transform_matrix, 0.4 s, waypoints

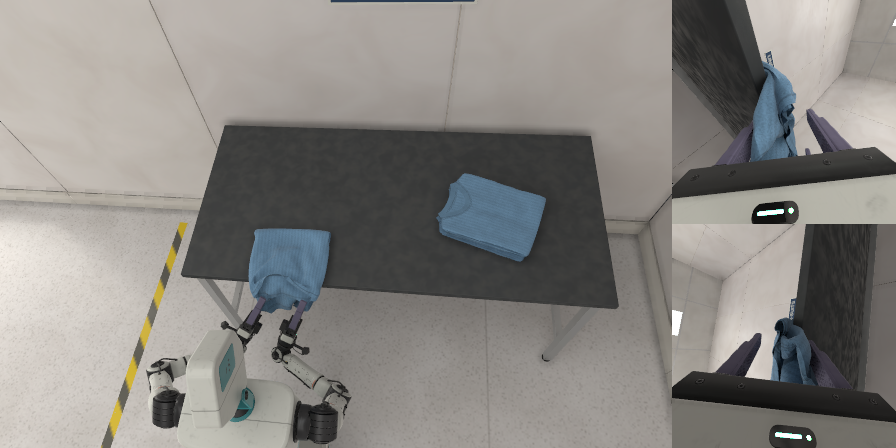R 512 -101 773, 64 -38 66, 72 0 -70, 83. L 513 52 775, 61 -48 64, -72 1 69, 83. Base. Camera -195 -459 2553, 50 13 -86, 10 -99 -9
right matrix: -0.271 0.716 0.644 0.512 -0.924 -0.005 -0.383 -0.101 -0.271 -0.698 0.663 0.773; gripper: 0.083
left matrix: 0.335 -0.720 0.607 0.513 0.879 0.008 -0.476 0.052 0.338 0.693 0.636 0.775; gripper: 0.083
base: 0.000 0.000 0.000

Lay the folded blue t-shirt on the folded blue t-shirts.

right matrix: -0.305 0.614 0.728 0.508 -0.925 -0.008 -0.381 -0.101 -0.228 -0.789 0.570 0.784; gripper: 0.062
left matrix: 0.379 -0.614 0.693 0.510 0.880 0.007 -0.475 0.052 0.286 0.790 0.543 0.785; gripper: 0.062
